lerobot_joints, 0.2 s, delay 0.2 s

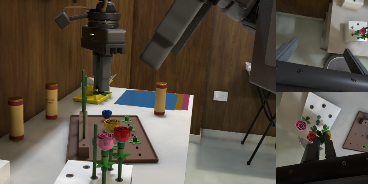R joints 118 4 -114 88 -70 29 -31, 541 -57 281, 0 0 -100, 39 -92 0, 13. L joints -30 128 49 122 -56 15 134, 509 312 408, 44 -22 -87, -45 -89 0, 110. Torso joints 782. Base. Camera 617 683 451, -20 -95 -24, -98 19 6
{"right_j1.pos": 117.7, "right_j2.pos": 4.2, "right_j3.pos": -113.7, "right_j4.pos": 87.6, "right_j5.pos": -69.9, "right_j6.pos": 28.6, "right_j7.pos": -30.6, "right_grip.pos": 12, "left_j1.pos": -29.6, "left_j2.pos": 128.1, "left_j3.pos": 49.5, "left_j4.pos": 122.2, "left_j5.pos": -56.4, "left_j6.pos": 15.0, "left_j7.pos": 134.2, "left_grip.pos": 100, "t1.pos": 782.4, "forward.pos": 0.0, "left.pos": 0.0, "turn_left.pos": 0.0}

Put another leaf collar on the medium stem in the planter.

{"right_j1.pos": 116.9, "right_j2.pos": 1.2, "right_j3.pos": -116.1, "right_j4.pos": 84.0, "right_j5.pos": -67.2, "right_j6.pos": 29.3, "right_j7.pos": -29.1, "right_grip.pos": 10, "left_j1.pos": -29.6, "left_j2.pos": 128.2, "left_j3.pos": 49.5, "left_j4.pos": 122.2, "left_j5.pos": -56.3, "left_j6.pos": 15.0, "left_j7.pos": 134.3, "left_grip.pos": 100, "t1.pos": 782.9, "forward.pos": 0.0, "left.pos": 0.0, "turn_left.pos": 0.0}
